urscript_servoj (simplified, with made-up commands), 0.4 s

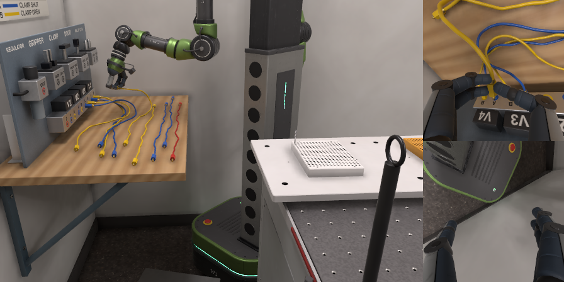R joints 1 -30 44 -23 -29 -10, 5 -217 624, 37 16 -92, 78 48 40, 126, tips 0 -75 146, 12 74 147, -12 74 147. L joints 31 -8 110 -27 -85 -92, 407 438 976, 33 -7 -94, -39 90 -21, 3, tips 0 8 126, 12 -10 130, -12 -13 132. Torso joints 799. Base. Camera -998 1221 1346, 67 -65 -37, -70 -71 -1
right: servoj([0.0139, -0.5161, 0.7726, -0.3928, -0.5129, -0.1671])
right: rq_move(0)
right: set_thumb([0.000, -0.075, 0.146])
right: set_index([0.012, 0.074, 0.147])
right: set_middle([-0.012, 0.074, 0.147])
left: servoj([0.5423, -0.1408, 1.9248, -0.4644, -1.4859, -1.6039])
left: rq_move(249)
left: set_thumb([0.000, 0.008, 0.126])
left: set_index([0.012, -0.010, 0.130])
left: set_middle([-0.012, -0.013, 0.132])
set_torso([0.799])
set_base([0.000, 0.000, 0.0000])

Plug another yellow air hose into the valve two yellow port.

right: servoj([0.0148, -0.5160, 0.7726, -0.3942, -0.5131, -0.1666])
left: servoj([0.7800, -0.0405, 1.6820, -0.4439, -1.3643, -1.5855])
left: rq_move(255)
left: set_thumb([0.000, -0.007, 0.114])
left: set_index([0.012, 0.003, 0.121])
left: set_middle([-0.012, 0.005, 0.119])
set_base([0.000, 0.000, -0.0001])
